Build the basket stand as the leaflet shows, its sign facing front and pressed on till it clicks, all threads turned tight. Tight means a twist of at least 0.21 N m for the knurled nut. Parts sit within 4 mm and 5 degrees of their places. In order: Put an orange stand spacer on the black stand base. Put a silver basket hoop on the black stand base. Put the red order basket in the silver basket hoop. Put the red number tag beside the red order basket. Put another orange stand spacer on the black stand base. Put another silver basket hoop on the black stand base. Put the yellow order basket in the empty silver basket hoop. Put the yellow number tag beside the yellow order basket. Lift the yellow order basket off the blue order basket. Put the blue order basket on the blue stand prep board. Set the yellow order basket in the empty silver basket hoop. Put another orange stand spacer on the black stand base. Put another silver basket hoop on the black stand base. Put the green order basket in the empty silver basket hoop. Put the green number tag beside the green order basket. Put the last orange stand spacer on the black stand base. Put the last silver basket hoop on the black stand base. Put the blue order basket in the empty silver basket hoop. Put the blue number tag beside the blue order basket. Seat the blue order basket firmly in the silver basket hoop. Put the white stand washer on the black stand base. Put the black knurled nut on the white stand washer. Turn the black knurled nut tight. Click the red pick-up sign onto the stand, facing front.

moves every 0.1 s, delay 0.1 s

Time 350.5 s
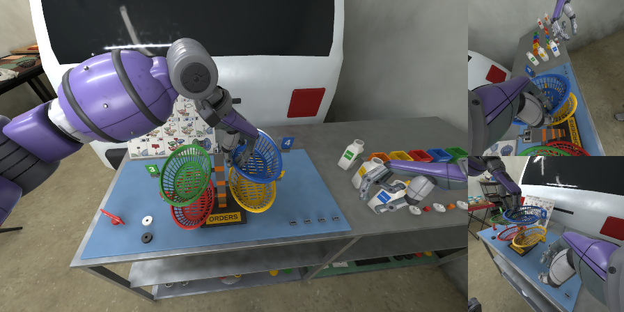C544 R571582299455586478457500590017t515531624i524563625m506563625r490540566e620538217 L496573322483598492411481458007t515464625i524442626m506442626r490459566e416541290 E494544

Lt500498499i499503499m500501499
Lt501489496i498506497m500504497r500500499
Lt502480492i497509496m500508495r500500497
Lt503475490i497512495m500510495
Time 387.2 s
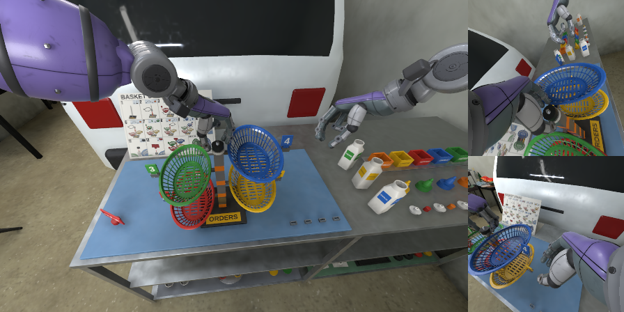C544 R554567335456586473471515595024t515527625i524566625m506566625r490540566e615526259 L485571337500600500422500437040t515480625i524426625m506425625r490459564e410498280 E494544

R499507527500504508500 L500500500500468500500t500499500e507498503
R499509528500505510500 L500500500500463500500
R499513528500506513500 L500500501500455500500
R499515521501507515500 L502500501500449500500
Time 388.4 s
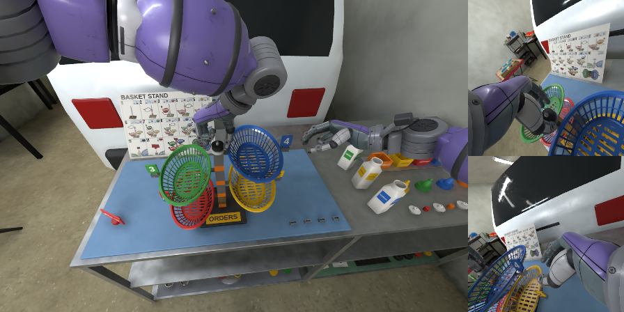C544 R549579343414550491490500600024t515527625i524566625m506566625r490540566e616536256 L484571337501600501595500469039t515480625i523426625m506426625r490460566e447501292 E494544

L499502499499447500500e528526506
L500502499499459500500e526507499
L501502499500482500500
L501502500500496500500
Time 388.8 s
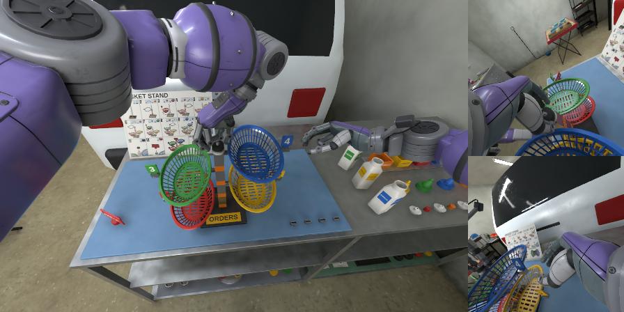C544 R549579342414550491490501600024t515527625i524566625m506566625r490540566e617536255 L484571337500600500592500540038t515480625i523427625m506426625r490460566e457512295 E494544

hold
L500501500
hold
hold
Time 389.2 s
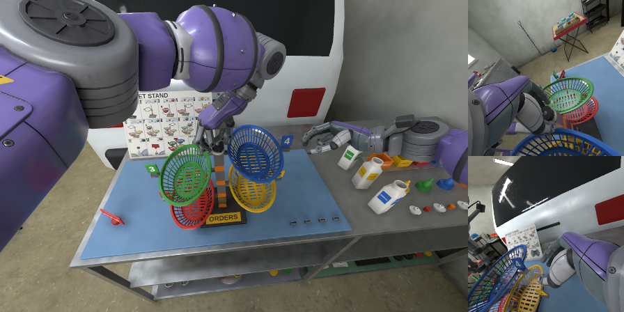C544 R549579342414550491490501600024t515527625i524566625m506566625r490540566e617536255 L485572337500600500590500543038t515480625i523427625m506426625r490460566e458513295 E494544

Lt500495500i500505500m500505500
hold
Lt500495500i500505500m500505500
Lt500495500i500505500m500505500
Lt500495500i500505500m500505500
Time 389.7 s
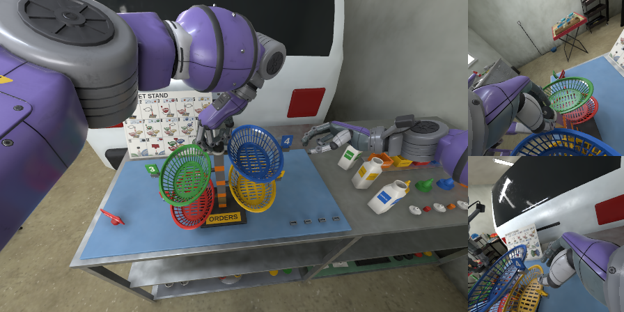C544 R549579342414550491490501600024t515527625i524566625m506566625r490540566e617536255 L485572337500600500590500543029t515475625i523431625m506431625r490460566e458513295 E494544

Lt500500499i500505500m501500500
Li500506500
Lt501491498i500503499m500504498r500500499
Lt501484496i499505498m499508497r500500497
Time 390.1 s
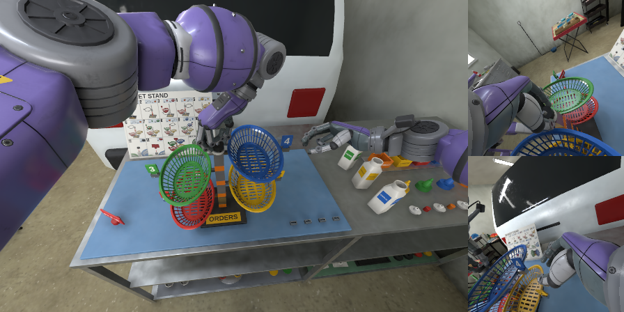C544 R549579342414550491490501600024t515527625i524566625m506566625r490540566e617536255 L485572337500600500590500543027t515475624i524436626m507431626r490460566e458513295 E494544

Lt501483497
L500500500500511500500i499506498r500500497e493501502
L499500500500532500500t501486497r500500497e478502503
L499500500500547500500
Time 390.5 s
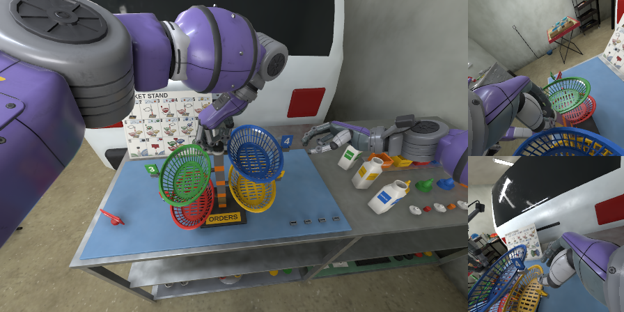C544 R549579342414550491490501600024t515527625i524566625m506566625r490540566e617536255 L485572337500600500595500531024t516473625i523435625m506433625r490459563e457513295 E494544

L499500500500552500500t500484496i499507498m500508498r500500497e470478495
L499500500500551500500t500482495i499507498r500500497
L498500500500551500500t499480494i499508498m500509498
L498500500500551500500m500508497r500499497
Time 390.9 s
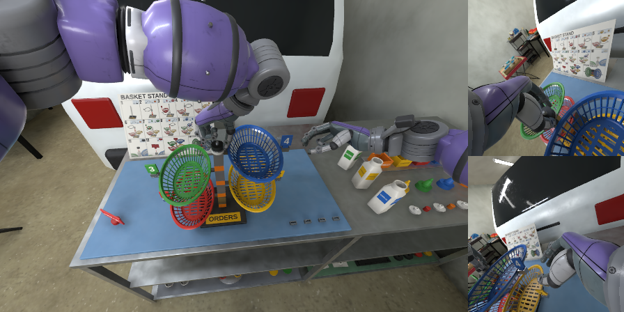C544 R549579342414550491490501600024t515527625i524566625m506566625r490540566e617536255 L485572337500600500593500464023t517473625i524436625m506434625r490459560e444507294 E494544

L497500500500552500500
L497500501500552500500t498480494
L497500501500552500500r500499499e453501485
L496500501500552500500
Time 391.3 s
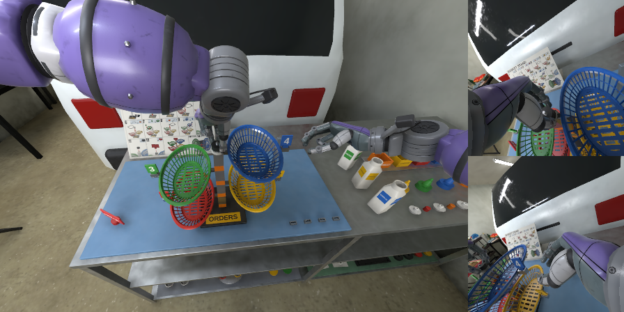C544 R549579342414550491490500600024t515527625i524566625m506566625r490540566e617536255 L485572337500600500532499405023t518474625i524437625m506435625r490458557e426505290 E494544

L496500501500551500500e458509483
L496500502500549500500t496480494r500499499e464510484
L496500503501546500500e472511487
L496500503501542499500e481513492
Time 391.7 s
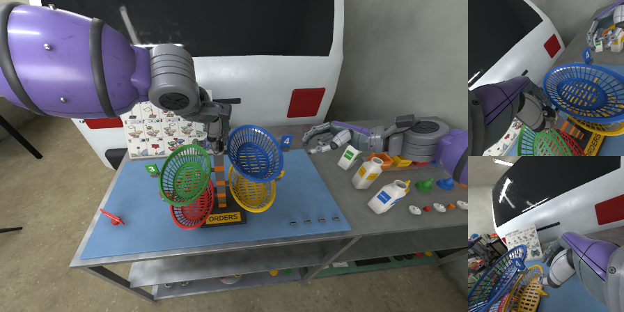C544 R549579342414550491490501600024t515527625i524566625m506566625r490540566e617536255 L485572336499600499458499409023t518473625i524436625m506434625r490457556e409508284 E494544

L496500504500541499500t494480493
L496500504500540499500
L496500505500540499500e501522506
L496500505500542500500e509523510
